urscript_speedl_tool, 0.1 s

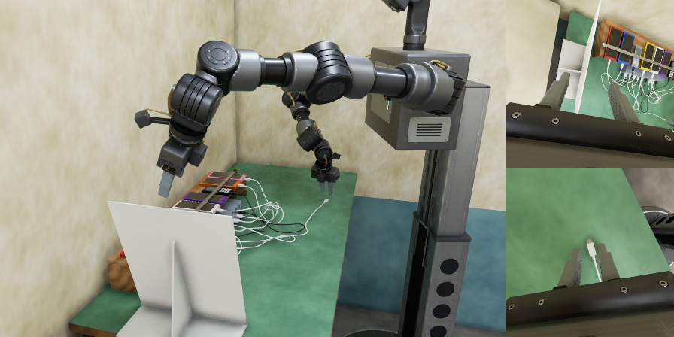R 316 682 1671, 18 95 25, 82 0 -57, 26. L -169 308 814, -34 87 36, 27 -28 92, 60. Base. Camera 732, 0 33 94, 100 0 0

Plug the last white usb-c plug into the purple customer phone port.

speedl(in_tool([0.000, 0.000, 0.000, 0.00, 0.00, 0.00]), a=5) # right
rq_move(195) # right
speedl(in_tool([0.000, 0.000, 0.000, 0.00, 0.00, 0.00]), a=5) # left
rq_move(116) # left
set_base([0.000, 0.000, 0.00])
